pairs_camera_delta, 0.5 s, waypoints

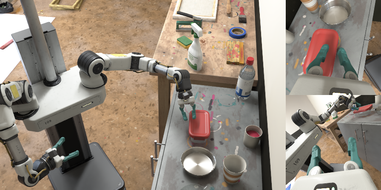R -302 213 1315, 65 -49 59, 74 58 -34, 72. L 217 102 1493, 19 98 -8, -91 20 35, 24. Camera 2070, -5 -73 -69

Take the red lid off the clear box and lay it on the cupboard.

R: position x=+0 y=+0 z=+0 | L: position x=+1 y=+21 z=+21
